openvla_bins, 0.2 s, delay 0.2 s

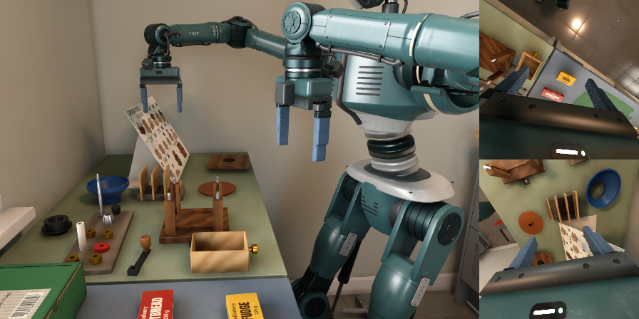R -231 -153 1113, 0 96 29, -100 1 -4, 89. L 108 -25 669, 0 96 28, 40 26 -88, 110. Base. Camera 444, 0 -96 -28

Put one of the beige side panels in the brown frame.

128 167 139 129 128 128 73 128 128 128 128 128 128 255 128 128 128
